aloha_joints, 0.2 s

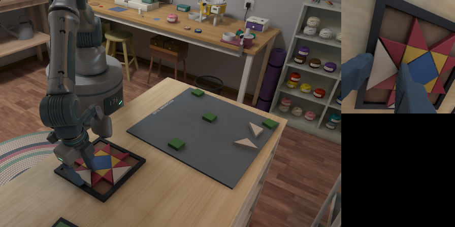R joints 55 49 79 10 64 -55, 416 -473 37, 2 25 -97, 8 97 25, 40. Torso joints 151. Base. Camera 874 -935 676, -34 75 -57, 89 45 6
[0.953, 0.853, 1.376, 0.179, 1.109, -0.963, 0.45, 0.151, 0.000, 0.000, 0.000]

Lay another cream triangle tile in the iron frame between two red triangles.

[0.952, 0.852, 1.387, 0.180, 1.098, -0.964, 0.40, 0.151, 0.000, 0.000, 0.000]
